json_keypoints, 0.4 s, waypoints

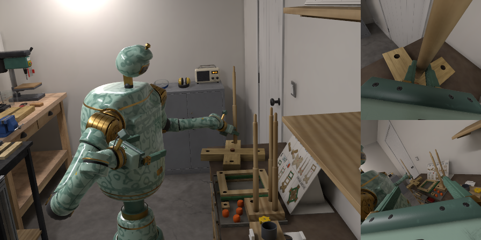R 285 -361 488, 36 93 -7, 90 -37 -23, 110. L 337 717 150, 44 70 -56, 84 -54 -1, 23. Base. Camera 777 -1365 911, -34 89 -30, 94 33 -7
{"right": {"points": [241.4, -472.9, 496.3, 226.4, -337.4, 503.1, 343.4, -385.4, 472.8]}, "left": {"points": [283.8, 633.7, 217.8, 354.6, 706.1, 149.9, 318.6, 728.9, 150.1]}, "base": [0.0, 0.0, 0.000]}

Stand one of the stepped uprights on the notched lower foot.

{"right": {"points": [241.4, -473.1, 496.0, 226.4, -337.6, 502.8, 343.4, -385.5, 472.5]}, "left": {"points": [273.3, 717.0, 197.9, 314.2, 807.7, 130.1, 295.3, 814.2, 130.4]}}
